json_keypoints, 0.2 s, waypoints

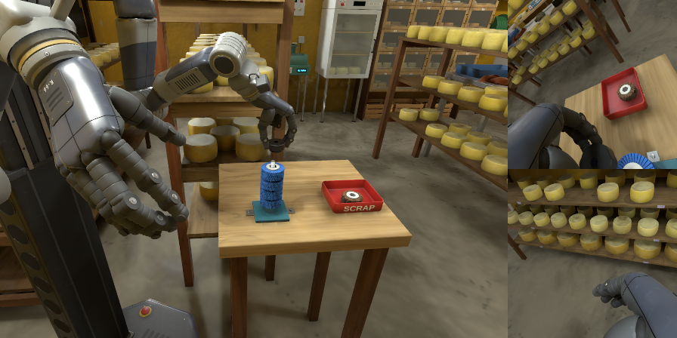R 408 -174 333, 50 47 -73, 46 -85 -23, 96, tips 15 -12 123, 21 106 124, 4 106 125, -13 107 122, -28 104 102. L 414 244 196, 0 1 -100, -71 -70 -1, 36, tips 15 -21 124, 25 -71 125, 7 -72 125, -10 -43 56, -22 -42 51. Base. Camera 573 -403 485, -28 83 -48, 95 33 2
{"right": {"points": [348.3, -230.8, 419.8, 381.5, -124.7, 346.3, 435.2, -223.9, 319.1], "thumb": [14.9, -12.0, 123.1], "index": [21.1, 105.6, 124.2], "middle": [3.9, 106.3, 125.3], "ring": [-12.5, 106.7, 121.6], "little": [-28.2, 104.3, 102.2]}, "left": {"points": [413.2, 243.2, 316.5, 393.8, 224.5, 196.3, 433.4, 263.7, 196.7], "thumb": [15.4, -20.9, 124.2], "index": [24.7, -71.3, 125.4], "middle": [7.0, -71.9, 125.1], "ring": [-10.1, -42.9, 55.9], "little": [-21.7, -41.6, 51.3]}, "base": [0.0, 0.0, 0.000]}

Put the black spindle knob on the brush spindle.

{"right": {"points": [348.0, -231.0, 419.7, 381.3, -124.9, 346.2, 435.1, -224.1, 319.1]}, "left": {"points": [414.9, 220.7, 312.0, 400.6, 206.9, 191.9, 429.3, 236.4, 192.1], "thumb": [21.3, -64.9, 105.1], "index": [20.9, -46.9, 117.4], "middle": [5.8, -49.3, 116.1], "ring": [-10.2, -43.5, 55.6], "little": [-21.3, -41.6, 51.2]}, "base": [0.1, -0.1, 0.000]}
